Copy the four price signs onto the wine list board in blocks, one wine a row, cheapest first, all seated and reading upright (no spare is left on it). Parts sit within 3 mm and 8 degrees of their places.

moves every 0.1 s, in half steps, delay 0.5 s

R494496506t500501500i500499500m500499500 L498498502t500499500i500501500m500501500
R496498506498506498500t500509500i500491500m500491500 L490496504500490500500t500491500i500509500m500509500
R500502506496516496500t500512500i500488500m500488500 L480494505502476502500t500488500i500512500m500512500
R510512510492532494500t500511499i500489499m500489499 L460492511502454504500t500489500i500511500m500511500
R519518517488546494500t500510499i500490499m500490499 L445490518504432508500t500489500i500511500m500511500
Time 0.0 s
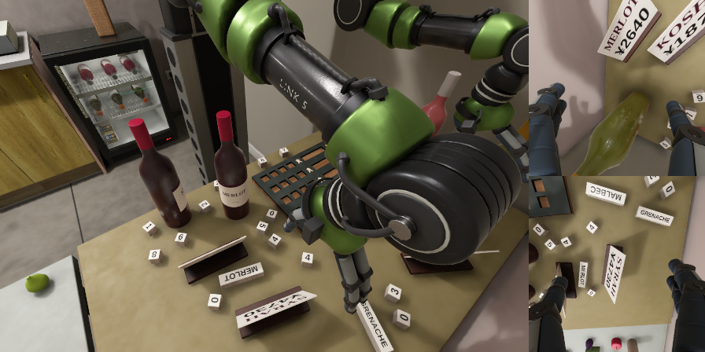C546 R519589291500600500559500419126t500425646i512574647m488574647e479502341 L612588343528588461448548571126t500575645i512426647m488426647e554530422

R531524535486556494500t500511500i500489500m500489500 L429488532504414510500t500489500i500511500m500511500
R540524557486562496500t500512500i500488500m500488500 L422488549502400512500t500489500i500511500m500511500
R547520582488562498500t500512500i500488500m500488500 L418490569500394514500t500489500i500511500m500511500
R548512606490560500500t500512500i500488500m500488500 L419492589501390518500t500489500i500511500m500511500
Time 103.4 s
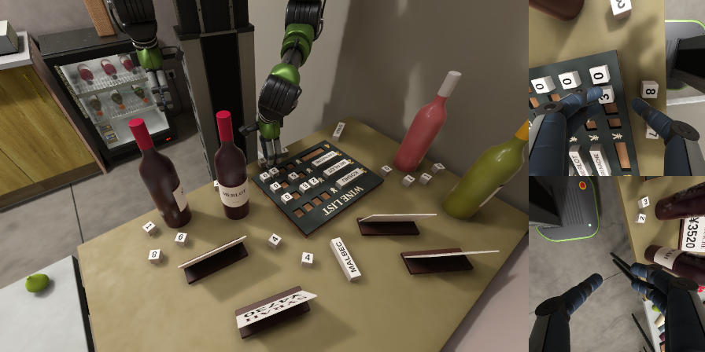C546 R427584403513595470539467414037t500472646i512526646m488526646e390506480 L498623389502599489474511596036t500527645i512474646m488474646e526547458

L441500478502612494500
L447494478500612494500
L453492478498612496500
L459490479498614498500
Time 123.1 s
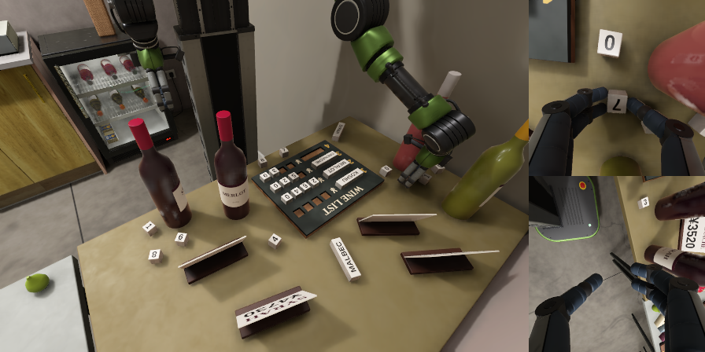C546 R427584403513595470539467414037t500472646i512526646m488526646e390506480 L608634378491599511579500561022t500520645i512481646m488481646e553535419

L352476451
L348484455500502502500
L346492457
L347502459
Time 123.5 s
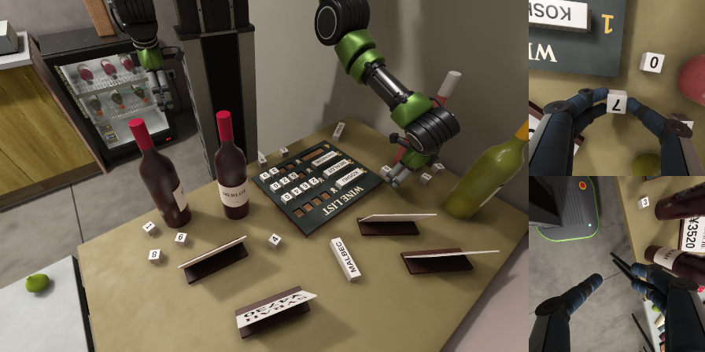C546 R427584403513595470539467414037t500472646i512526646m488526646e390506480 L591628371492599511580500560020t500519644i512482646m488482646e544539423

L349508461
L359512465
L375516468
L403516475
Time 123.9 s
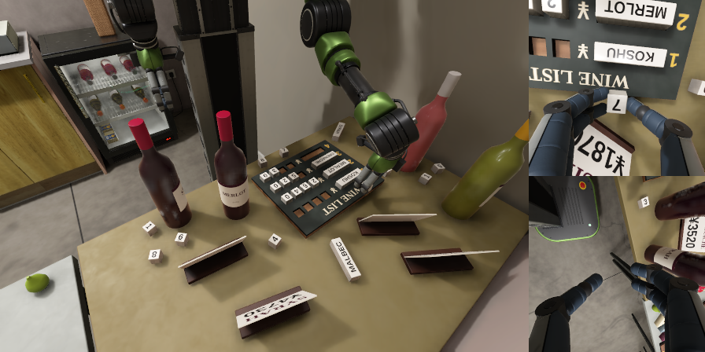C546 R427584403513595470539467414037t500472646i512526646m488526646e390506480 L565624362492599511580499560020t500519645i512482646m488482646e534541424

L431514482
L462510491
hold
hold
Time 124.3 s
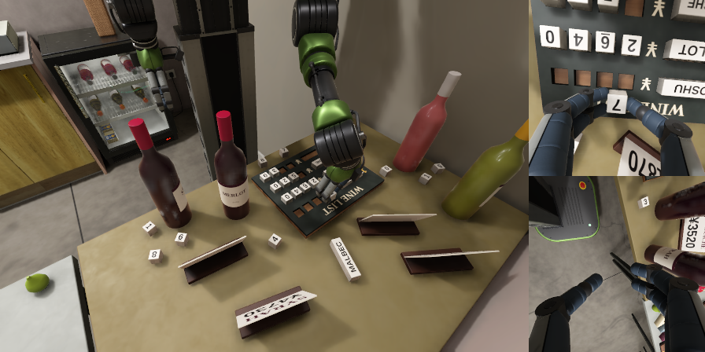C546 R427584403513595470539467414037t500472646i512526646m488526646e390506480 L539625355492599511580499559020t500519645i512482646m488482646e527540420

hold
hold
hold
L502498502
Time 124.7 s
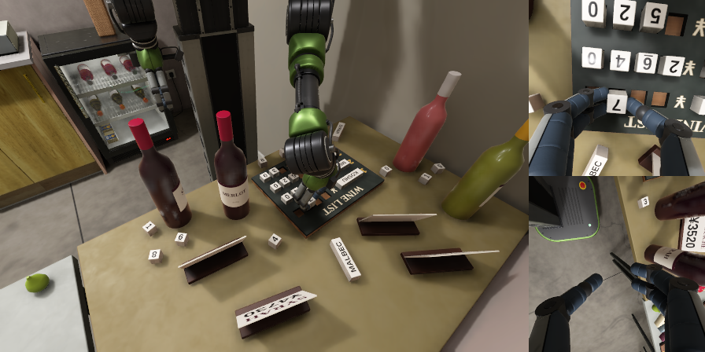C546 R427584403513595470539467414037t500472646i512526646m488526646e390506480 L527628352492599511580500560020t500519645i512482646m488482646e522537414

hold
hold
L502500502
hold
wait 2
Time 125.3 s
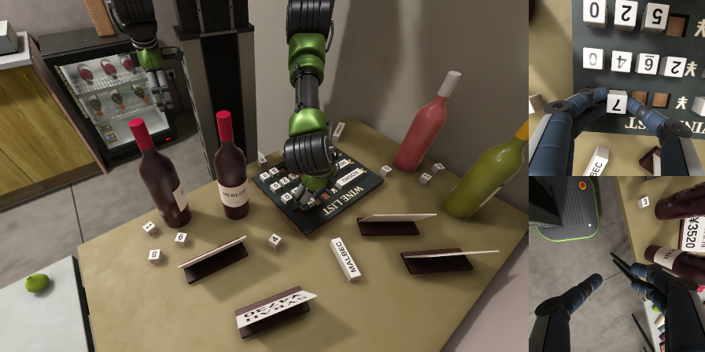C546 R427584403513595470539467414037t500472646i512526646m488526646e390506480 L528628352492599511580500560020t500519645i512482646m488482646e522537414

hold
L500500500
L500502500
L500506500
L500510500
L500512500
L500512500
L500508502
hold
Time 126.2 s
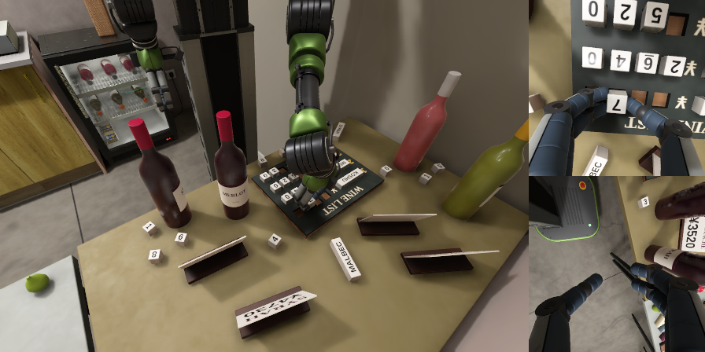C546 R427584403513595470539467414037t500472646i512526646m488526646e390506480 L528628352492599511580500560020t500519645i512482646m488482646e522537413

hold
L500502502t500494498i500506498
Lt500497499i500503499m500503499
Lt500501500i500499500m500499500
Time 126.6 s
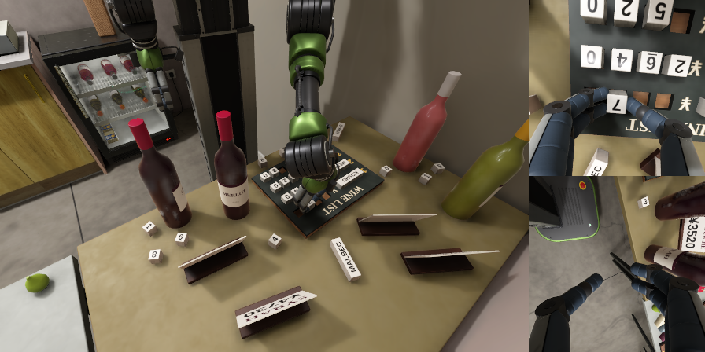C546 R427584403513595470539467414037t500472646i512526646m488526646e390506480 L528630352492599511580500560020t500519645i512482646m488482646e522536412

L502500502500502500500t500502500i500498500m500498500
L502484508498502500500t500502500i500497500m500496500
L499466516494504500500t500503500i500496500m500495501
L489454534490506498500t500505500i500494500m500494500
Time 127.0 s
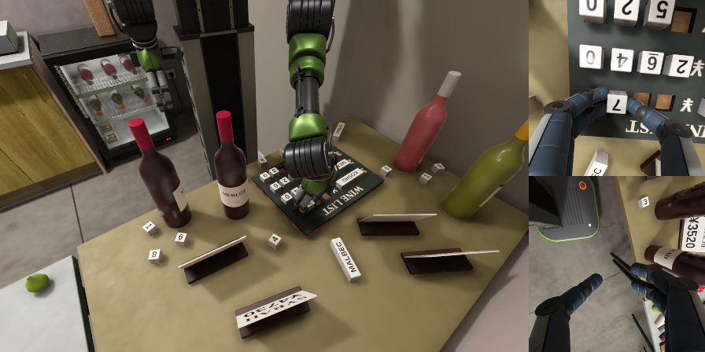C546 R427584403513595470539467414037t500472646i512526646m488526646e390506480 L528631352492599511580500560020t500519645i512482646m488482646e522536411

L476452555486510498500m500495500
L455460582482512499500
L435470600480514499500t500502500
L416482609478512499500
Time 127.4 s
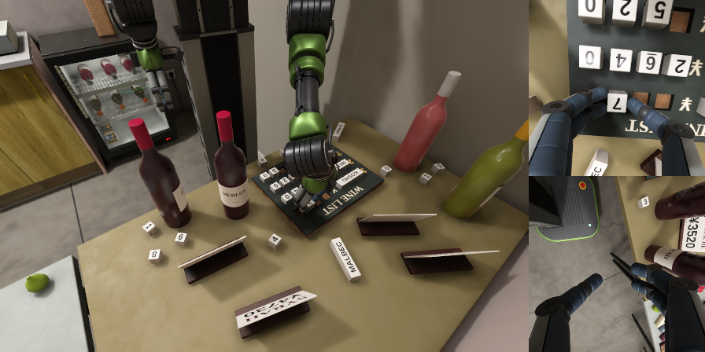C546 R427584403513595470539467414037t500472646i512526646m488526646e390506480 L528630352492599510581501559025t500522645i512479646m488480646e522536413

L399492603478510499500
L383504588480506497500
L372514564484500497500
L365522535488492494500
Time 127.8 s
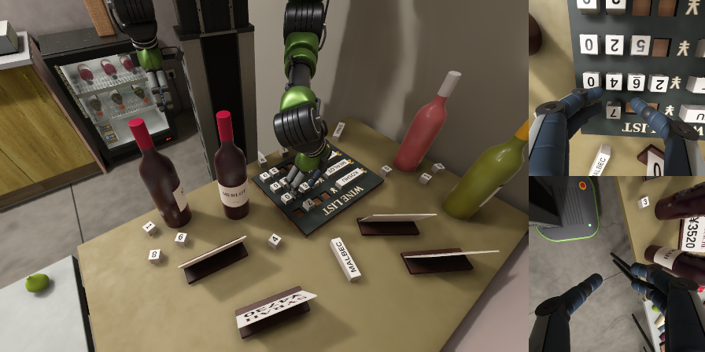C546 R427584403513595470539467414037t500472646i512526646m488526646e390506480 L523622362493600502584505554035t500526645i512474646m488474646e522543431

L364530507494486492500
L373532480500478490500
L389532466504474490500
L419528465508474490500
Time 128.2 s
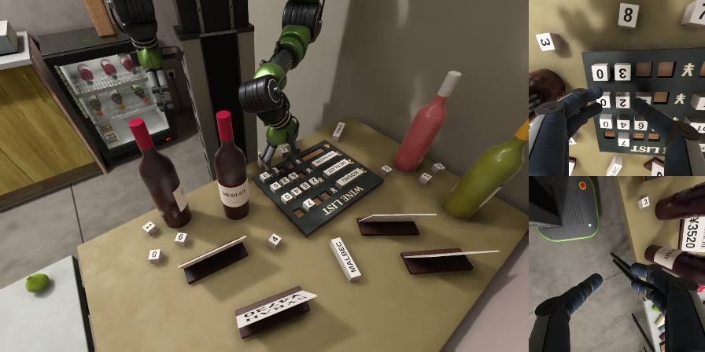C546 R427584403513595470539467414037t500472646i512526646m488526646e390506480 L504621379496599489587509548036t500527645i512474646m488474646e524547453

L447522472508478492500
L473512485506486496500
hold
L500502500
